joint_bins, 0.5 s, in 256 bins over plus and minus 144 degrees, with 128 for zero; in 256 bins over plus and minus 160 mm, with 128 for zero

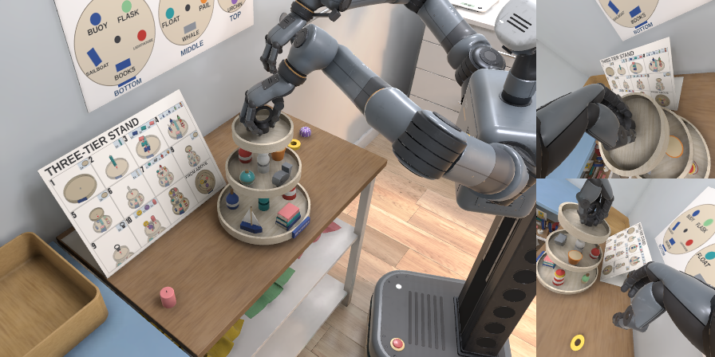R joints 102 75 -74 105 105 -64 15, 600 -129 304, 0 0 -100, 77 64 0, 42, tips 17 18 124, 26 76 125, 6 76 125, -13 40 67. L joints 123 65 -98 110 87 -81 90, 600 119 297, 0 0 -100, -93 -38 0, 22, tips 17 -28 123, 25 -65 125, 6 -67 124, -14 -60 121. Torso joints 543. Base. Camera 393 1018 970, 16 -72 -68, -98 -21 0

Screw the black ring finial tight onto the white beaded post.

128 128 128 128 128 128 128 111 128 128 128 128 128 128 128 128 128 128 128 128 116 135 140 123 148 145 64 19 128 128 128 128 128 128 128 128 128 128 128 128 128 128 128 128
